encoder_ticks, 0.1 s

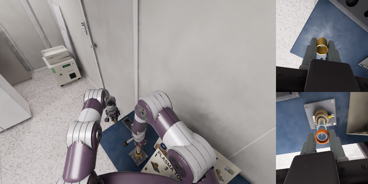R joints -38 45 20 104 -1 12 82, 345 29 170, 0 -1 -100, -69 -72 1, 30. L joints 5 67 11 70 0 32 -26, 545 236 128, 1 0 -100, -35 -94 -1, 23. Torso joints 928. Base. Camera 25 8 957, 71 6 -70, 8 -100 0
1620,2555,2270,3236,2038,2182,2986,30,2110,2808,2175,2841,2047,2407,1753,23,928,0,0,2048

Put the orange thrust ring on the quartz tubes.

1620,2563,2273,3231,2038,2175,2986,20,2110,2808,2175,2841,2047,2407,1753,0,928,0,0,2048
